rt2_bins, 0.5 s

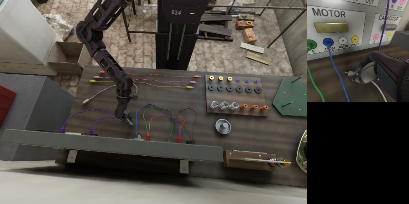R 492 -226 19, 40 42 -82, 72 -69 0, 3, tips 10 26 106, 13 46 106, 6 37 54, -8 36 49, -18 34 44. Base. Camera 651 -64 739, -36 -6 -93, -9 100 -3

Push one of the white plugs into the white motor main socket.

0 128 128 146 128 128 128 200 129 123 127 127 137 127 128 128 132 128 126 132 129 127 131 128 128 128
